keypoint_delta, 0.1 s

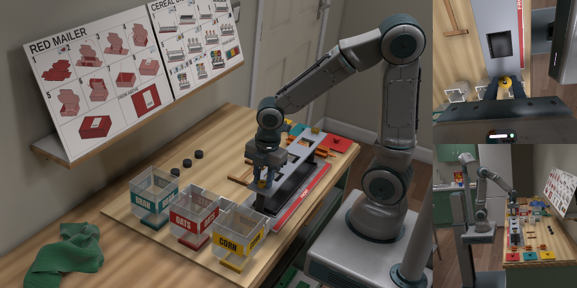R 162 806 1077, 0 100 1, 81 1 -58, 29. Base. Camera 967, 2 54 84, 100 -4 0

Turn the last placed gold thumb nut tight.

R500500498522500507475500489 B500500500
